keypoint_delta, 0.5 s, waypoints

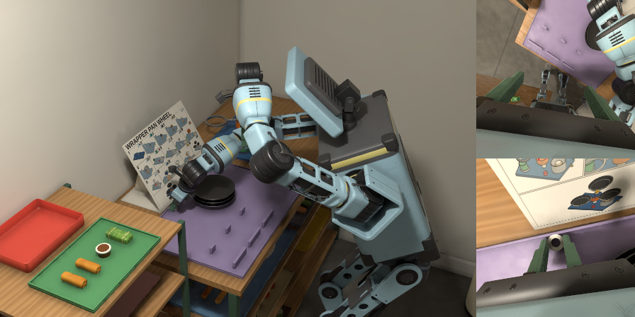R -240 1346 1774, -42 89 20, 44 0 90, 27. L 30 927 1603, 0 100 0, 10 0 99, 110. Base. Camera 2193, 0 54 84, 100 0 0

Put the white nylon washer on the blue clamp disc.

R505475525512500524488500476 L500500500502500499502500500 B500500500
